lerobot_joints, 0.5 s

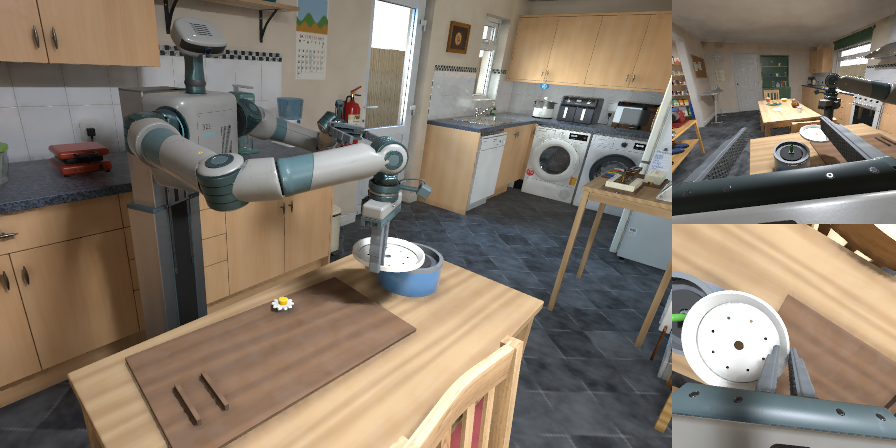R joints 85 29 -70 63 -102 102 37, 761 -274 151, 0 2 -100, -10 -99 -2, 16. L joints 44 62 -33 142 38 -41 -128, 586 173 349, 78 -62 -7, -61 -78 13, 128. Torso joints 704. Base. Camera 941 -1082 583, -31 87 -38, 93 36 6
{"right_j1.pos": 84.5, "right_j2.pos": 29.5, "right_j3.pos": -70.1, "right_j4.pos": 63.1, "right_j5.pos": -101.5, "right_j6.pos": 102.2, "right_j7.pos": 37.1, "right_grip.pos": 12, "left_j1.pos": 43.8, "left_j2.pos": 61.8, "left_j3.pos": -32.8, "left_j4.pos": 141.7, "left_j5.pos": 38.2, "left_j6.pos": -41.0, "left_j7.pos": -128.1, "left_grip.pos": 100, "t1.pos": 704.3, "forward.pos": 0.0, "left.pos": 0.0, "turn_left.pos": 0.0}

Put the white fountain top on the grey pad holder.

{"right_j1.pos": 85.2, "right_j2.pos": 23.6, "right_j3.pos": -70.7, "right_j4.pos": 58.8, "right_j5.pos": -102.1, "right_j6.pos": 101.4, "right_j7.pos": 38.8, "right_grip.pos": 0, "left_j1.pos": 43.7, "left_j2.pos": 61.8, "left_j3.pos": -32.8, "left_j4.pos": 141.7, "left_j5.pos": 38.2, "left_j6.pos": -40.9, "left_j7.pos": -128.1, "left_grip.pos": 100, "t1.pos": 704.3, "forward.pos": 0.1, "left.pos": 0.1, "turn_left.pos": 0.0}
